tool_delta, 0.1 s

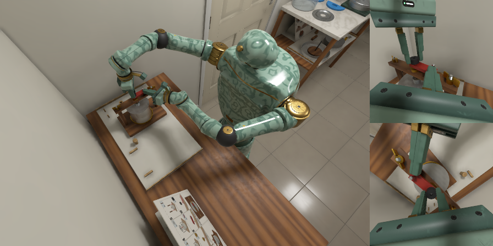R -282 759 606, 0 100 -1, 12 -1 -99, 24. L -222 776 633, -91 14 38, 41 24 88, 0. Base. Camera 1004, -2 87 49, 100 2 0

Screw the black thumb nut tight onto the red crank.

R500500501500500555476 L499499501500500500500 B500500500
